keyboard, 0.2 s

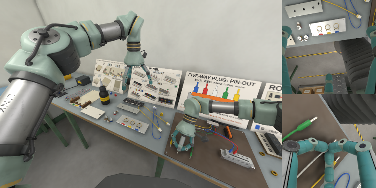R 192 507 269, -29 85 -44, -96 -26 12, 5, tips 0 -12 133, 6 4 133, -10 7 133. L -32 222 466, 0 100 0, 100 0 -9, 142, tips 0 82 147, 71 -41 147, -71 -41 147. Base. Camera 517, 0 54 84, 100 0 0

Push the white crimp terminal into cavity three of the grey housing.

R> d1 r11 w1 x5 thumb 0 5 -2 index 0 0 -3 middle 5 -3 -3
